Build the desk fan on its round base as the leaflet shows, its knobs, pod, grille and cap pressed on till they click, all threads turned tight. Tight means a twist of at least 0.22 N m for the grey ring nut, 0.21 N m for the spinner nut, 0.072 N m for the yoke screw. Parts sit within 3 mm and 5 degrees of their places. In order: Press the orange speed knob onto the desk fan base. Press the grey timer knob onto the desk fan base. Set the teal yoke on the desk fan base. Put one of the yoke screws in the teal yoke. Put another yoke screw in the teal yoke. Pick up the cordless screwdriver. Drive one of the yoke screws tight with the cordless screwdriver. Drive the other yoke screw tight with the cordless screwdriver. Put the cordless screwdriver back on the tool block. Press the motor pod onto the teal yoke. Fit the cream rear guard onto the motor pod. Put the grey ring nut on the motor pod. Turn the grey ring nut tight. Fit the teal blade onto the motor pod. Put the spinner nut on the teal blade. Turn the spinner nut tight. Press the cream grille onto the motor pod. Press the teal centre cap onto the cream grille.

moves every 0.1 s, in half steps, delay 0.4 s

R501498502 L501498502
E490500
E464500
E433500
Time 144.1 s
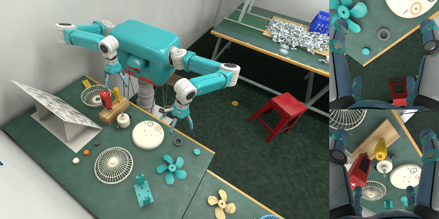C551 R449660430500600501588500453126t500427623i572500623m500572623r428500623e386615466 L533662369500600500412500547126t500573623i573500623m500427623r427500623e590622412

E410500
E407500
E427500
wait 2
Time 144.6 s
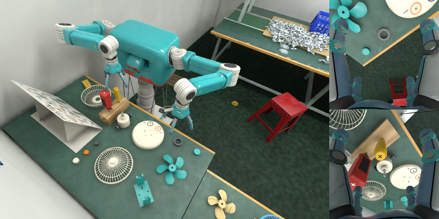C551 R449660430500600501588500453126t500427623i572500623m500572623r428500623e386615466 L533663369500600500412500547126t500573623i573500623m500427623r427500623e590622412

hold
hold
hold
hold
hold
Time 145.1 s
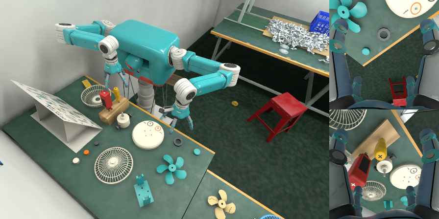C551 R449660430500600501588500453126t500427623i572500623m500572623r428500623e386615466 L533662369500600500412500547126t500573623i573500623m500427623r427500623e590622412

L494498498500516500500
L487500494499534502500
L476504491500548503500
L470506489500560503500
L467506486497566503500
L467506486497566503500
L467506486497566503500
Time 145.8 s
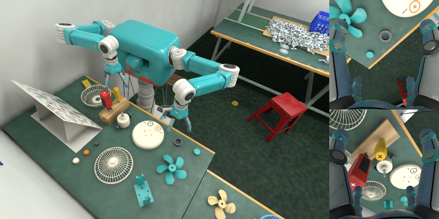C551 R449660430500600501588500453126t500427623i572500623m500572623r428500623e386615466 L530663367499600500424499565126t500573623i573500623m500427623r427500623e588623410

L467508484496566505500
L467508484496566505500
L466508485495566503500e475506483
L467508486495568503500
L469506485495568503500
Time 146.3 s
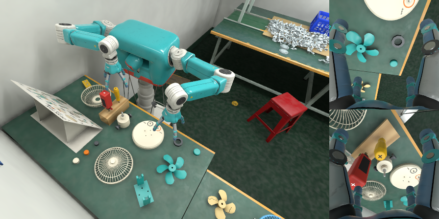C551 R449660430500600501588500453126t500427623i572500623m500572623r428500623e386615466 L521666363495600499477499597126t500573623i573500623m500427623r427500623e582626404

L470508483495566503500
L468508482495566503500
L467508484495566503500
L469508485495566503500
L469508485493566502500
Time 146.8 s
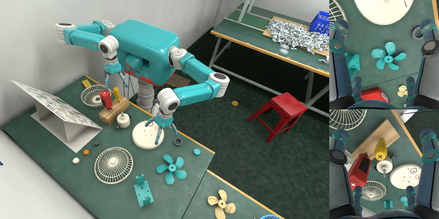C551 R449660430500600501588500453126t500427623i572500623m500572623r428500623e386615466 L512669358492600499538504592126t500573623i573500623m500427623r427500623e575629399

L467508484493568502500
L467506484496568502500e463506485
L467506484496566502500
L466504485493566502500
L466504488492566504500
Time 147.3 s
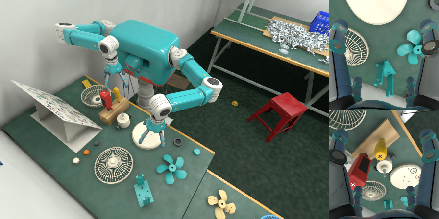C551 R449660430500600501588500453126t500427623i572500623m500572623r428500623e386615466 L503671353489599500585509552126t500573623i573500623m500427623r427500623e566633395

L466504488495566503500
L466504488495566503500
L464502487493568505500
L464500487493566505500
L466500488492564504500e463496495
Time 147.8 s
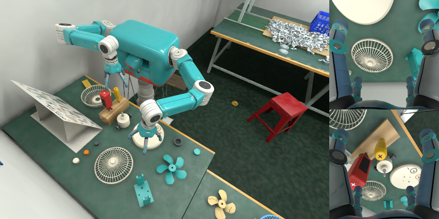C551 R449660430500600501588500453126t500427623i572500623m500572623r428500623e386615466 L493674349488599503599513492126t500573623i573500623m500427623r427500623e556635391

L469500490492562504500
L477500494493552505500
L484500495495538503500
L493498497496520502500
hold
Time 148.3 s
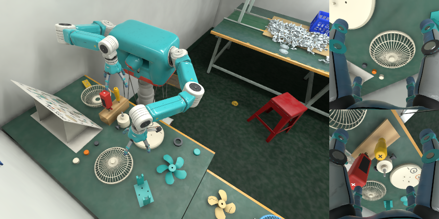C551 R449660430500600501588500453126t500427623i572500623m500572623r428500623e386615466 L484675345486599505576514436126t500573623i573500623m500427623r427500623e545636390

hold
hold
hold
hold
L502494504
hold
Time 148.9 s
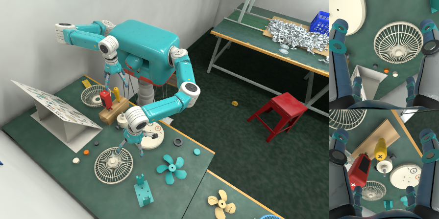C551 R449660430500600501588500453126t500427623i572500623m500572623r428500623e386615466 L481675344485599505563513423126t500573623i573500623m500427623r427500623e542637389

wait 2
E508501
E532503
E565506
E594508
E607510
E600509
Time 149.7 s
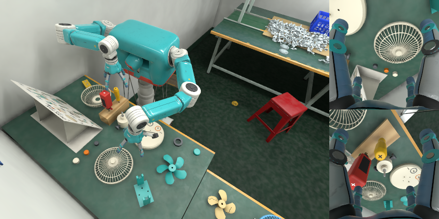C551 R449660430500600501588500453126t500427623i572500623m500572623r428500623e386615466 L482675345485599505563513423126t500573623i573500623m500427623r427500623e543636389

E574507
hold
hold
hold
hold
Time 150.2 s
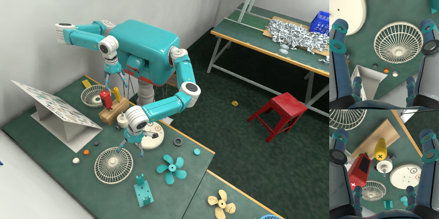C551 R449660430500600501588500453126t500427623i572500623m500572623r428500623e386615466 L482675345485599505563513423126t500573623i573500623m500427623r427500623e543636389

hold
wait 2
Re502484506
Re505454517
Re512432526
Re517430528
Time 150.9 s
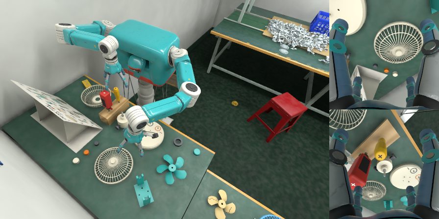C551 R449660430500600501588500453126t500427623i572500623m500572623r428500623e386615466 L481675345485599505563513423126t500573623i573500623m500427623r427500623e543636389

R503496503e523434529
Re528438529
Re531442528
R501496502500498500500e536446529
Re542448529
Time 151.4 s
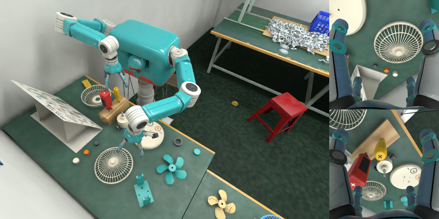C551 R449660430500600501588500452126t500427623i572500623m500572623r428500623e390600472 L482675345485599505563513423126t500573623i573500623m500427623r427500623e543636389

Re543454527
Re530470518
hold
hold
R495492510t500505500i495500500m500495500r505500500 L518492520502490499500
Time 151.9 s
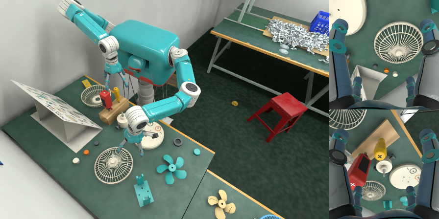C551 R449660430500600501588500453126t500427623i572500623m500572623r428500623e400585480 L482675345485599505563513423126t500573623i573500623m500427623r427500623e543636389

R489486518t500512500i488500500m500488500r512500500 L539484540502478499500
R484480524499500496500 L560478561502466499500
R479476529498500494500t500510499i490500499m500490499r510500499 L572476574504458499500
R478474530496500495500t500506500i490500500m500490500r510500500 L578474579504452499500
R481472533496500495500t500506500i489500500m500489500r511500500 L581472582504450499500e605470546
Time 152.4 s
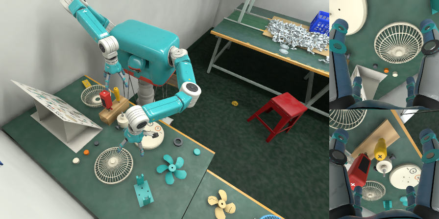C551 R448659431500600501588500453126t500430623i570500624m500570624r430500624e400583482 L484674347485599505567513427126t500573623i573500623m500427623r427500623e549636390

R489470534498500492500t500505500i488500500m500488500r512500500 L581470584504450499500
R498468536497500490500t500506500i489500500m500489500r511500500e474484539 L581470584506450498500
R508472535495500491500t500507500i489500500m500489500r511500500e484486536 L579472583507450496500
R519478534495500491500t500508500i488500500m500488500r512500500e490488530 L581472584508450491500
R525492534498500492500t500508500i488500500m500488500r512500500 L580472585507450488500
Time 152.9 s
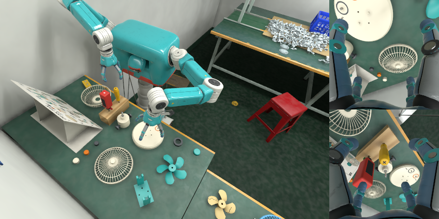C551 R443653439505600498588494453095t500444623i552500623m500552623r448500623e391579491 L504668367485599500591514461126t500573623i573500623m500427623r427500623e577630400

R526504532498500494500t500509500i488500500m500488500r512500500 L577472583507450488500
R525520528499500496500t500511500i495500500m500495500r505500500 L573474583507452488500
R519530523t500512500i494500500m500494500r506500500 L569476578505454490500
R513536517t500512500i496500500m500496500r504500500 L554478563502462493500
R510540512501500502500t500504499i491500498m500491498r509500498e517498489 L538484545500472494500
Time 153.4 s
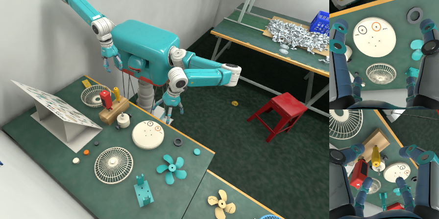C551 R447648448513599495587486453067t500455623i536500623m500536623r464500623e388576498 L525661390492600499599508507126t500573623i573500623m500427623r427500623e597620420

R509542508501500504500t500514495i476500490m500476490r524500490 L521492523501486496500
R506542507502500506500t500504499i495500499m500495499r505500499 L508496506502496499500
R506542505502500506500t500512497i487500495m500487495r513500495
R503542503502500508500t500496503i513500505m500513505r488500505
R503542503505500509500t500496502e532504476
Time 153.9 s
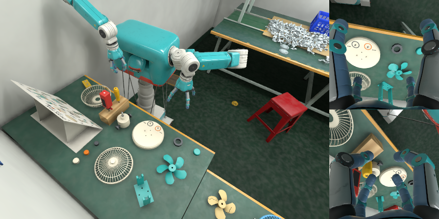C551 R451658453513599495587486453043t500470623i526500623m500526623r474500623e392576495 L540657406500600500591500541126t500573623i573500623m500427623r427500623e605614437

R505544503504500507500i512500504m500512504r488500504
R503544503502500508500
R501542504502500508500
R501542504502500508500
R502542501e531512478
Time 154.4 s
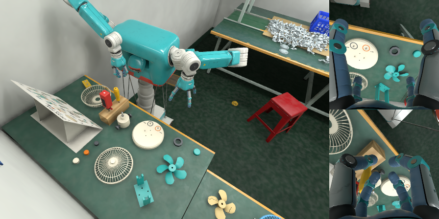C551 R452670454507600498588493453037t500474623i524500623m500524623r476500623e399578489 L541657406500600500591500541126t500573623i573500623m500427623r427500623e605614437

R502542501501500504500
R501538502
R500522500
R500506500
hold
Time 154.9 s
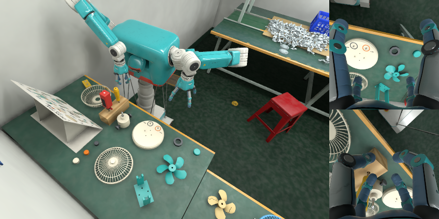C551 R453682454501600500588499453041t500473623i527500623m500527623r473500623e407581482 L541657406500600500591500541126t500573623i573500623m500427623r427500623e605614437

hold
hold
hold
R501496502
R501494502
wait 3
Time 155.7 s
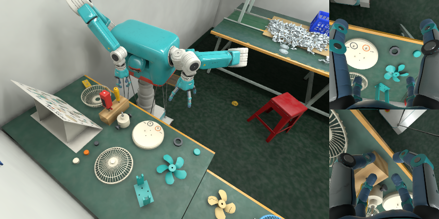C551 R453687454500600500588500453041t500473623i527500623m500527623r473500623e408582481 L541657406500600500591500541126t500573623i573500623m500427623r427500623e605614437

R501494502 L501494502
R501486502e475508487 L501486502e500488500
R501474502e456510478 L501472502e501472502
R499464498e456502478 L498462501e501458502
R500454500e461496482 L501454502e499454502
R500444500498500501500e461492489 L502444501e500456500
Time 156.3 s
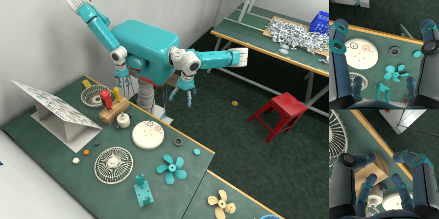C551 R453686454500600500588500453041t500473623i527500623m500527623r473500623e406582480 L541656406500600500591500541126t500573623i573500623m500427623r427500623e605613437

R500448500e470488490 L501448502e499458498
R500452500e479484492 L498452501e499458498
R501458502e485482492 L500458500e500458500
R501460502e485482492 L502460501e501460502
R501458502e485482492 L501458502e500460500
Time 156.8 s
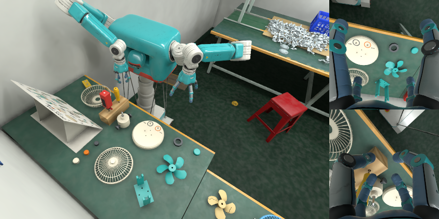C551 R453674454500600499588500453041t500473623i527500623m500527623r473500623e395581476 L541644407500600500591500541126t500573623i573500623m500427623r427500623e605602437

R500456500e488482493 L500456500e500460500
R500460500e489482493 L500460500e500462500
R501462502e489482493 L501460502e500462500
R501460502e489482493 L501458502e500460500
R501458502e489482493 L501458502e500458500
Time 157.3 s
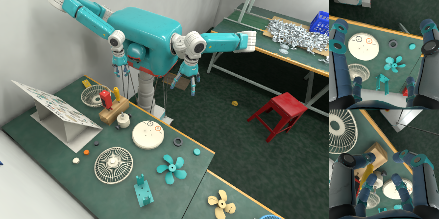C551 R453663454500600499588500453041t500473623i527500623m500527623r473500623e391576474 L540633406500600500591500541126t500573623i573500623m500427623r427500623e605590437

R500456500e489484493 L501458502e500458500
R500456500e487486491 L500458500e500458500
R500460500e489490491 L500460500e501456502
R501468502e490494488 L501468502e501454504
R501480502500502500500e490508488 L501478502e501468504
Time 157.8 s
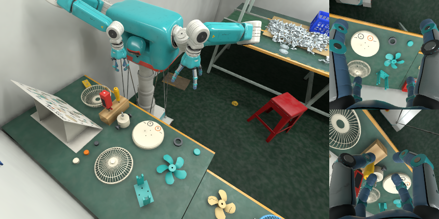C551 R453652454500600499588500453041t500473623i527500623m500527623r473500623e387571473 L540622406500600500591500541126t500573623i573500623m500427623r427500623e605579437

Re491518492 Le499486502
hold
hold
hold
hold
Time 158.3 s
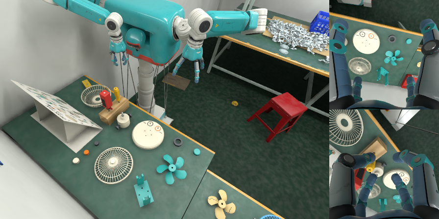C551 R453644454500600500588500453041t500473623i527500623m500527623r473500623e384571470 L540614406500600500591500541126t500573623i573500623m500427623r427500623e605570438

B500500499
B500500496
B500500492
B500500492
hold
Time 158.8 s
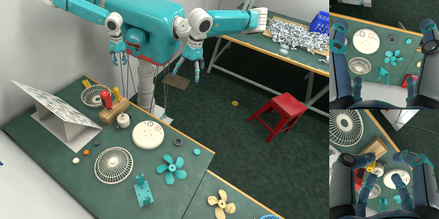C551 R453644454500600500588500452041t500473623i527500623m500527623r473500623e384571470 L540614406500600500591500541126t500573623i573500623m500427623r427500623e605570438

B500499496
B500499495
B500499494
B500499493
B500499492
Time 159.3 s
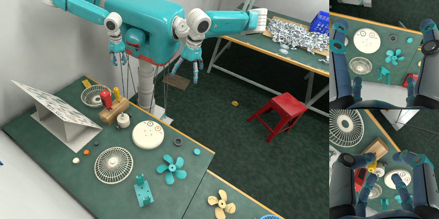C551 R452644454500600500587500451041t500473623i527500623m500527623r473500623e384571472 L539614405500600500592500540126t500573623i573500623m500427623r427500623e604570436

B500498490
B500498489
B500497488
B500497486
B500497485
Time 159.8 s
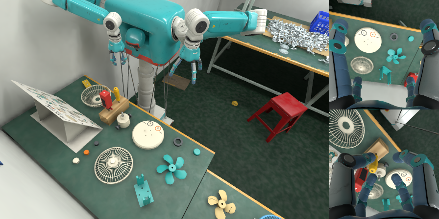C551 R451644455500600500586500449041t500473623i527500623m500527623r473500623e383571474 L537614404500600500593500537126t500573623i573500623m500427623r427500623e602570433

B500496484
B500495483
B500495483
B499494482
B499493481
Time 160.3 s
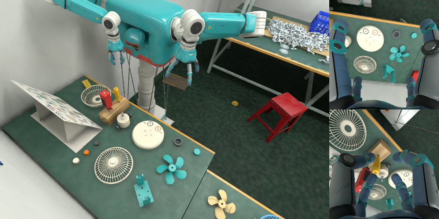C551 R449644456500600500584500445041t500473623i527500623m500527623r473500623e382571478 L532614401500600500594500533126t500573623i573500623m500427623r427500623e599570426

B500493480
B500492481
B500491481
B500491481
B500490482
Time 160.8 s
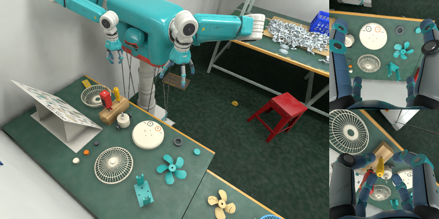C551 R446644458500600500580500440041t500473623i527500623m500527623r473500623e381571485 L526614398500600500596500527126t500573623i573500623m500427623r427500623e594570419

B500490482
B501489482
B501488482
B501488484
B501487484
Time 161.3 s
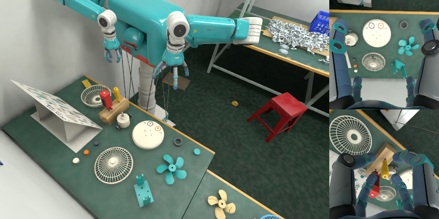C551 R443644460500600500576500435041t500473623i527500623m500527623r473500623e380571491 L519614395500600500598500521126t500573623i573500623m500427623r427500623e588570412

B501486486
B501486487
B501485487
B502485488
B502485489
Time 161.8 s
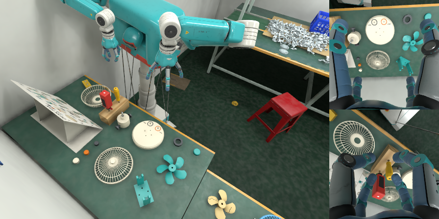C551 R441644462500600500572500431041t500473623i527500623m500527623r473500623e380571496 L513614392500600500599500515126t500573623i573500623m500427623r427500623e583570405

B502484493
B502484493
B503484494
hold
hold
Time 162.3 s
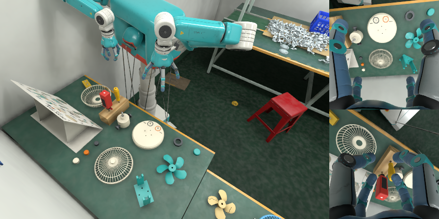C551 R440644464500600500569500428041t500473623i527500623m500527623r473500623e380571500 L509614392500600500599500511126t500573623i573500623m500427623r427500623e580570402

R501498502
hold
hold
B500500500
hold
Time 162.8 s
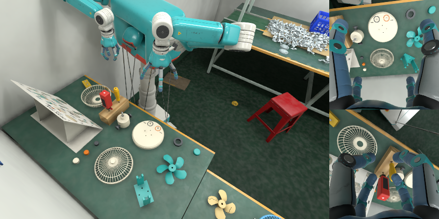C551 R440644464500600500568500427041t500473623i527500623m500527623r473500623e380571501 L508614391500600500600500510126t500573623i573500623m500427623r427500623e579570401

hold
hold
hold
hold
hold
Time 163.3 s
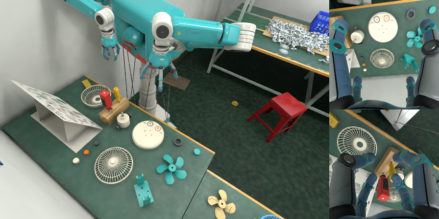C551 R440644465500600500568500427041t500473623i527500623m500527623r473500623e380571502 L508614392500600500600500510126t500573623i573500623m500427623r427500623e579570401

hold
hold
hold
B500500500
hold
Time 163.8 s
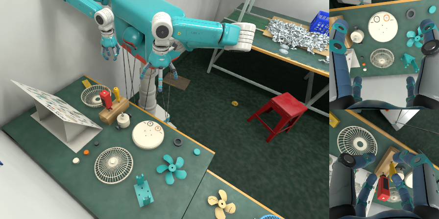C551 R440644465500600500568500427041t500473623i527500623m500527623r473500623e380571501 L507614391500600500600500510126t500573623i573500623m500427623r427500623e579570401

hold
hold
hold
R507524495501494502500
R515552487504488502500
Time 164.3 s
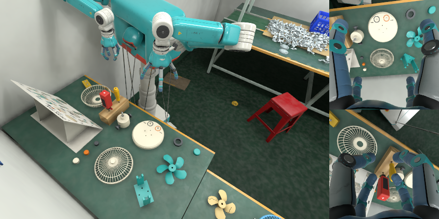C551 R440644464500600500568500427041t500473623i527500623m500527623r473500623e380571501 L508614391500600500600500510126t500573623i573500623m500427623r427500623e579570401

R531572464508482504500 L500498500
R541582447511478505500
R536594458507476503500
R519600482500474500500e527566469
R490594524495476496500e492548499
